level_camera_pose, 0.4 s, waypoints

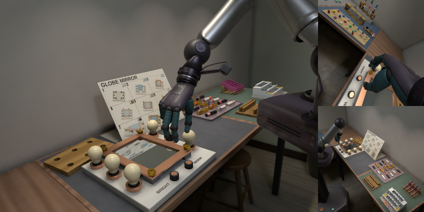R 45 266 574, -1 100 0, -64 0 -77, 50, tips 15 14 124, 23 79 125, 6 80 125, -10 40 65, -22 39 59. Base. Camera 436, -2 31 95, 100 6 0
R511567394499600500436500423050t500500500i500500500m500500500r500500500l500500500 B500500500

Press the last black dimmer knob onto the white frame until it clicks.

R514561394500600500436500423051t500499500i500501500r500501500
